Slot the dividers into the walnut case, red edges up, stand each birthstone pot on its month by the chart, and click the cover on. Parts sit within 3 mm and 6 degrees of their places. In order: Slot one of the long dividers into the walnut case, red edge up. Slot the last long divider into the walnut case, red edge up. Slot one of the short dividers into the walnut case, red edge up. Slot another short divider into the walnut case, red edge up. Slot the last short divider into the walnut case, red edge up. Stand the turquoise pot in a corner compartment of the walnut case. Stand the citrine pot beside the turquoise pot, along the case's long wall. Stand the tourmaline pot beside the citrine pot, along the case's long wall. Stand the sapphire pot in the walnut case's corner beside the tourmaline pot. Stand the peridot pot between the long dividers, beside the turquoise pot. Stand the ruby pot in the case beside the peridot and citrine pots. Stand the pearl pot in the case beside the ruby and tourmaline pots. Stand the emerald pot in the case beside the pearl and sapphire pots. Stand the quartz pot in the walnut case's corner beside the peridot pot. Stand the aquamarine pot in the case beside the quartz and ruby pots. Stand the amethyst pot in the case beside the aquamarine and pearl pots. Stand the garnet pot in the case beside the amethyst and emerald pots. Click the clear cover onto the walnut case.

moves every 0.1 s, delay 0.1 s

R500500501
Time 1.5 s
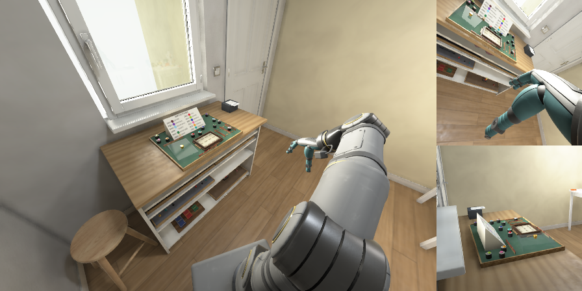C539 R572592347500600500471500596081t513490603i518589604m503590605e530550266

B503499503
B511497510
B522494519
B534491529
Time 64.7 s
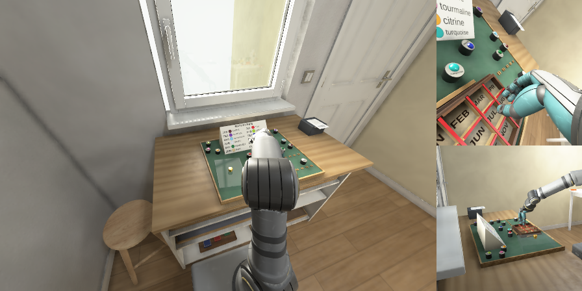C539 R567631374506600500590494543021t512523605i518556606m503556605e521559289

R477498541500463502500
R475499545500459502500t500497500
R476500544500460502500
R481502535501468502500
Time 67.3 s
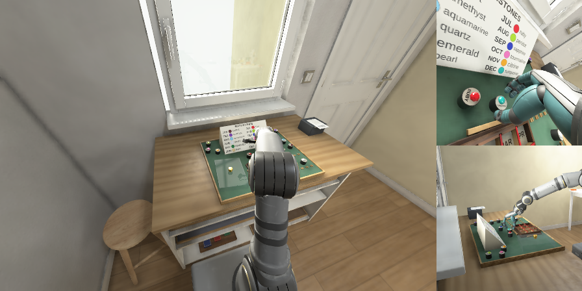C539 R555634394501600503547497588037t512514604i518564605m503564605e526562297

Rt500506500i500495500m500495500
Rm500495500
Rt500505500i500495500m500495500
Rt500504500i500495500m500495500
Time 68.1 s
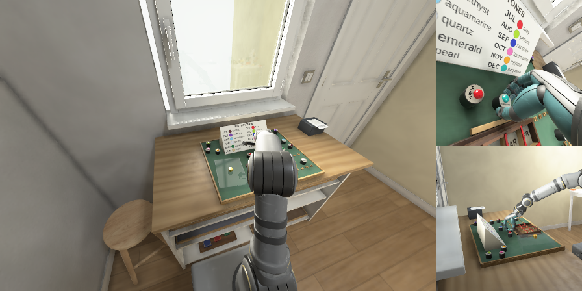C539 R555637394501600503547497588024t512520605i518558606m503555606e526562298

Rt501513497i499492498
R500499500m501497499
R501493499499499500500i500492498m501496499
R503484496500498500500
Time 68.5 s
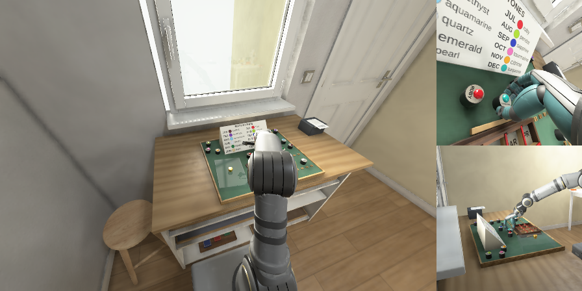C539 R555637394501600503547497588022t513522604i518557605m503555605e526562298

R510471487500493500500
R518463474500487500500t501512497
R530466457500478500500i499492498
R538475444499472500500m500496498
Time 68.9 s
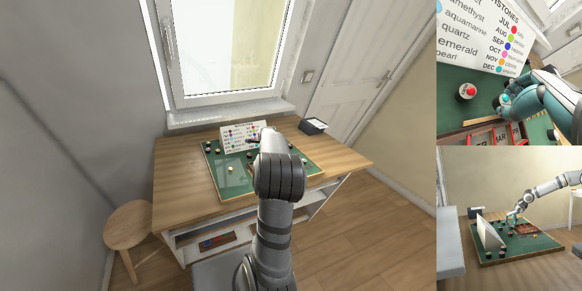C539 R559629389501600503539497592022t513522604i518557605m504555606e530559289

R542491438499469500500t501514496i499491497
R540503441500470500500t501515496i499490497m500495498
R531512453501475500500
R523515467501482500500
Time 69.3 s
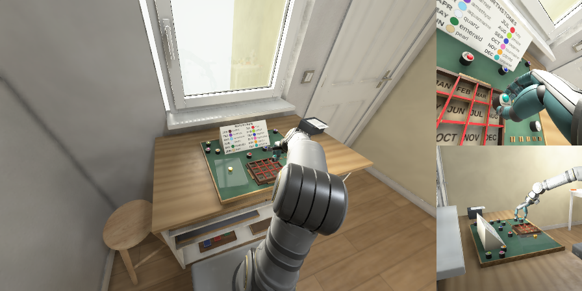C539 R569625373500600501513498599021t513522604i518557605m504555605e533556280

R513513481501489500500
hold
hold
hold
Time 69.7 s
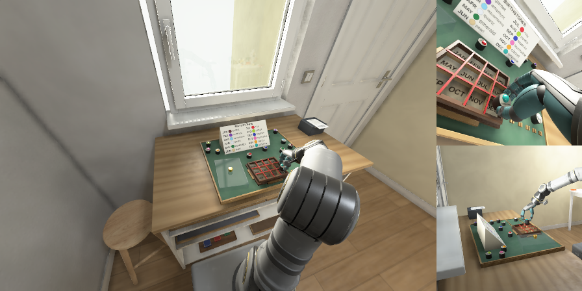C539 R575629365500600503497497600021t512522604i518557605m503555605e535556278

hold
hold
R500502501
R500504500
R500507500
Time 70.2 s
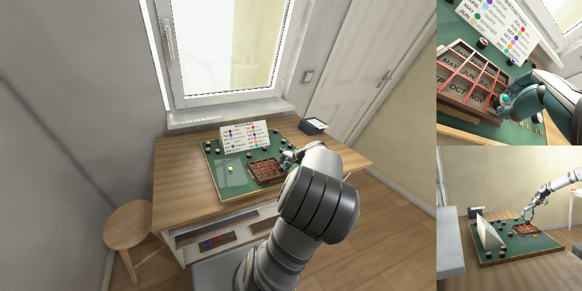C539 R575630365500600503497497600021t512522604i518557605m503555605e535556279

R500508500
R500509500
R500509500
R500507500
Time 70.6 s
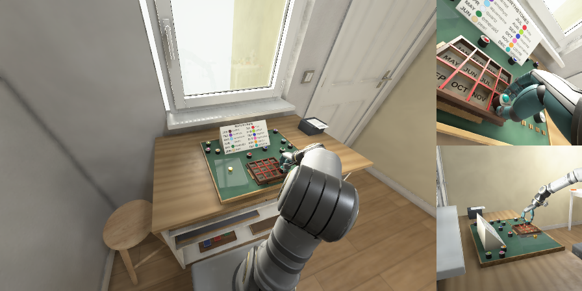C539 R575633364500600503497497600021t512522604i518557605m503555605e535556280

R500504501t501511497i500492498m500497499
Rt500504499i500497499m500499499
Rt500499500i500501500m500501500
Rt500499500i500501500m500501500
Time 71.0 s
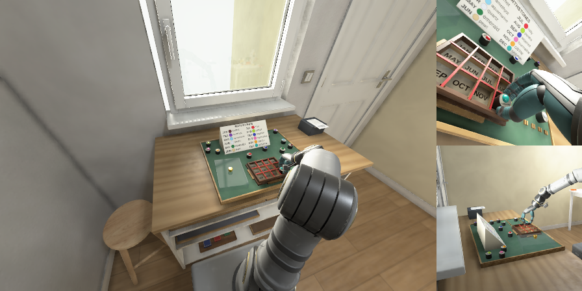C539 R575634364500600503497497600024t512520604i518558605m503556605e536556280

Rt500498500i500502500m500502500
Rt500498500i500502500m500503500
Rt500496500i500503500m500503500
hold
Rt500497500i500501500
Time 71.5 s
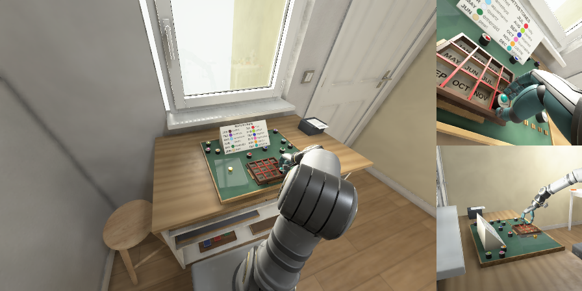C539 R575634364500600503497497600028t512519604i518560605m503558605e536556280

Rt500499500m500502500
Rt500501500m500502500
hold
Rm500501500
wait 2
R500493500
R499485501
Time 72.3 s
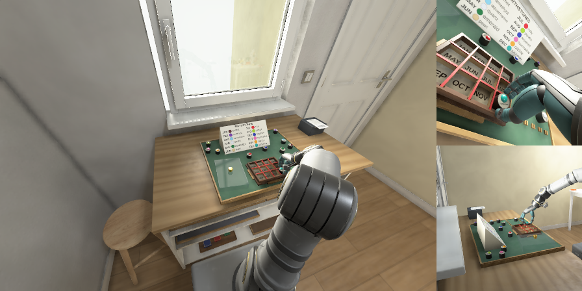C539 R575634364500600503497497600032t512517604i518561605m503561605e536556280

R495473503
R487467507t500497500i500503500m500503500
R473471514
R458480521
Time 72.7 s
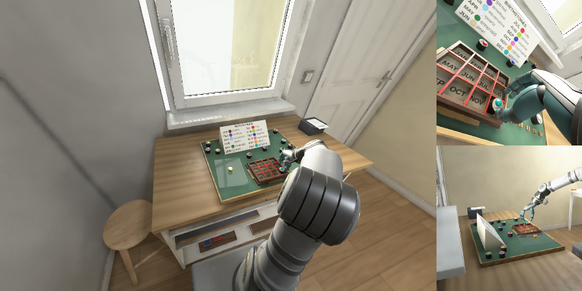C539 R574627365500600503497497600033t512517604i518562605m503562605e534556278

R443490528
R433495533
R427498536
R425499538500499500500
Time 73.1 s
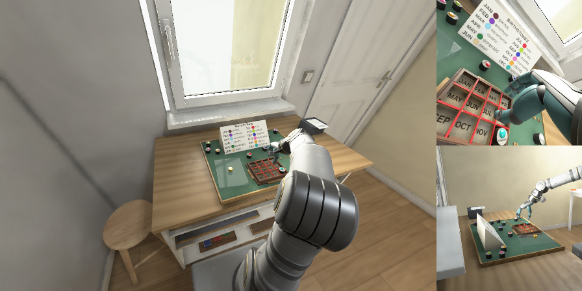C539 R556622374500600503497497600037t512514604i518564605m503564605e531556277

R424500538
R423500538
R423500538
R423500537
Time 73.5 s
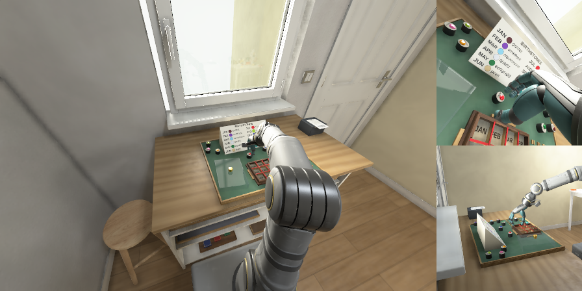C539 R533622386500600502496498600037t512514604i518564605m503564605e529557284

R425500537
R428500535
R438501531
R450504524
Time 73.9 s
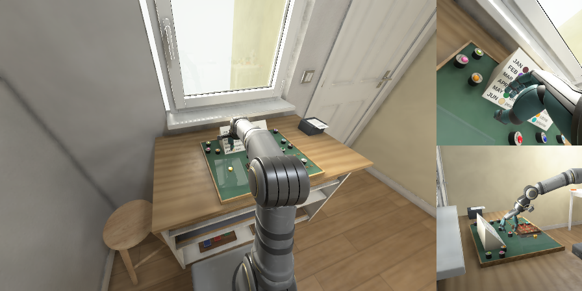C539 R510622397500600502496498600037t512514604i518564605m503564605e523561295

R467514516
R481523509
R491527505
R497524502
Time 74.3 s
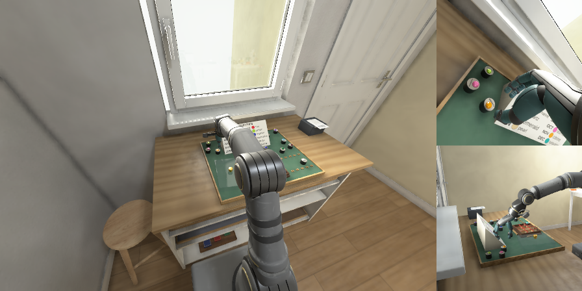C539 R500625402500600502496498600037t512514604i518564605m503564605e520564300

R499517501
hold
hold
hold
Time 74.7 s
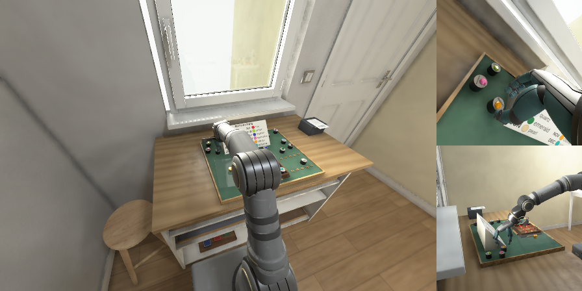C539 R499632403500600503496497600037t512514604i518564605m503564605e519565301

hold
R501503500
R501506500
R502510500
R501512500
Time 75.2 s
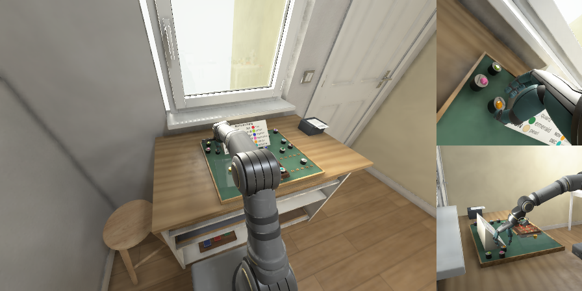C539 R499633403500600503496497600037t512514604i518564605m503564605e519565301

R501511500
R501509500t501503500i500497500m500497500
Rt501506500i500495500m500495500
Ri500495500m500495500
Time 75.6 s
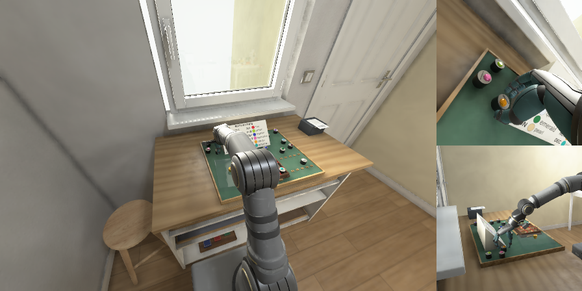C539 R499636402500600503496497600036t512515604i518564605m503564605e518566302

Rt500504500i500495500m500495500
Rt500504500i500495500m500495500
Ri500495500m500495500
R500500500t500498500i499500500m500495500
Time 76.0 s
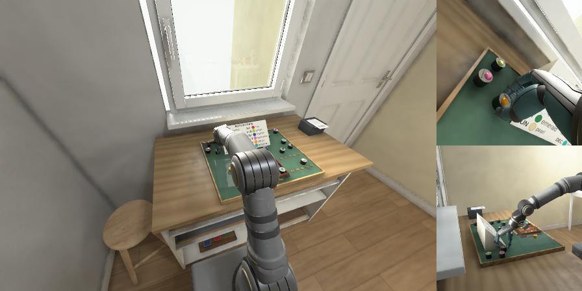C539 R499637402500600503496497600025t513520604i518558606m503557605e518566302

Rt500498500i500501500m500495500
Rt500506499i500495499m500499499
Rt501513497i500492498m500499499
R500499501t500510498i500494498m500501499
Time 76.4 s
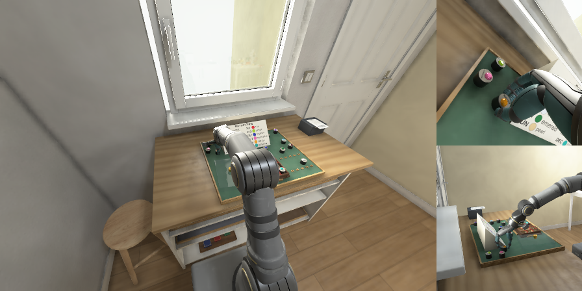C539 R499637402500600503496497600023t513520604i518556606m503554605e518566302

R500493501t501509498m500499499
R500485501t501510498i499493498m501497499
R501474500t501511498i499492498
R501468499
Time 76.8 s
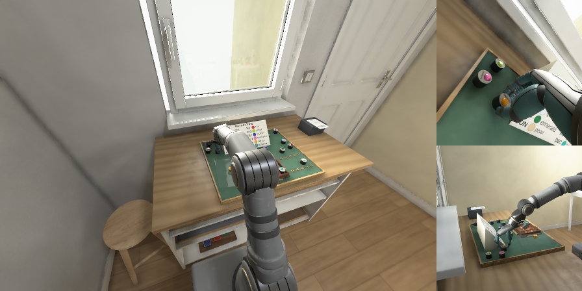C539 R499635403500600503496497600022t512521604i518557605m503555605e518566302

R504472498m500497499
R509481495t502511497i500491498
R522491487t502512497
R537496478
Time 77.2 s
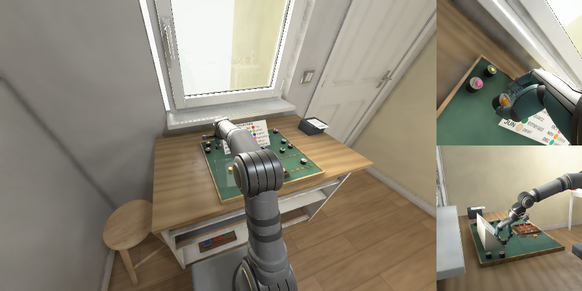C539 R500627402500600503496497600022t512521604i518557605m503555605e520564300

R555498468
R568499460
R577500454t502513497i499490498m500496499
R581500451t502514496i499489497
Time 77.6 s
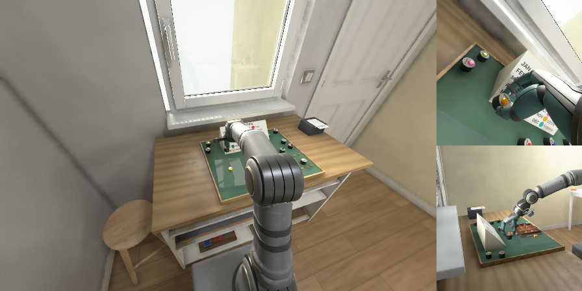C539 R514626394500600503496497600021t513522604i518557605m503555605e525559291

R583500450t502515496
R583500450
R581500451
R578500453
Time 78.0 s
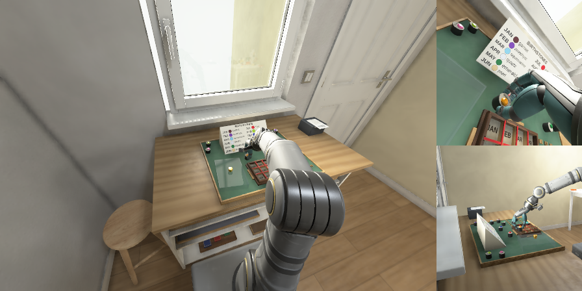C539 R539626378500600503496497600021t513522604i518556606m503554605e530556278

R567501459
R554503467
R536508478
R522511488
